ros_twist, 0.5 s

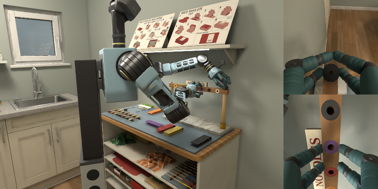R 600 185 1146, 86 50 1, 1 0 -100, 21, tips 19 -18 131, 19 19 131, -19 19 131, -19 -18 130. L 698 29 1187, 37 -66 -65, -87 -49 0, 0, tips 19 9 125, 19 -4 123, -19 -20 130, -19 20 130. Base. Camera -85 -911 1368, 25 95 -20, 96 -26 -2

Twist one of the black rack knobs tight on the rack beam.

right_twist: {linear: {x: -0.002, y: 0.001, z: 0.001}, angular: {x: 0.00, y: 0.00, z: 0.00}}
right_gripper: {position: 0.006}
right_thumb: {thumb_x: 0.000, thumb_y: 0.000, thumb_z: 0.000}
right_index: {index_x: 0.000, index_y: 0.000, index_z: 0.000}
right_middle: {middle_x: 0.000, middle_y: 0.000, middle_z: 0.000}
right_ring: {ring_x: 0.000, ring_y: 0.000, ring_z: 0.000}
left_twist: {linear: {x: 0.004, y: 0.008, z: 0.000}, angular: {x: 0.02, y: 0.01, z: 1.30}}
left_gripper: {position: 0.045}
left_thumb: {thumb_x: 0.000, thumb_y: 0.068, thumb_z: 0.026}
left_index: {index_x: 0.000, index_y: -0.093, index_z: 0.046}
left_middle: {middle_x: 0.000, middle_y: -0.096, middle_z: 0.048}
left_ring: {ring_x: 0.000, ring_y: 0.096, ring_z: 0.048}
cmd_vel: {linear: {x: 0.000, y: 0.000}, angular: {z: 0.000}}
